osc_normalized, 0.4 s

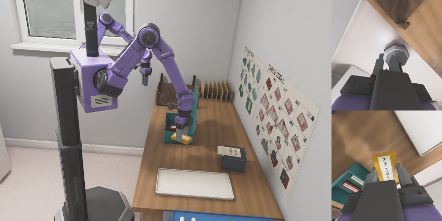R 387 -398 131, 0 -1 -100, -86 -51 0, 55. L 463 279 169, -1 0 -100, 3 -100 0, 20. Base. Camera -247 -1392 835, 43 79 -43, 89 -45 6

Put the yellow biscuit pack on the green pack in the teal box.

[0.310, 0.572, -0.022, 0.003, -0.001, 0.410, 0.00, 0.000, 0.000, 0.000, 0.000, 0.000, 0.000, 0.58, 0.000, 0.000, 0.000]
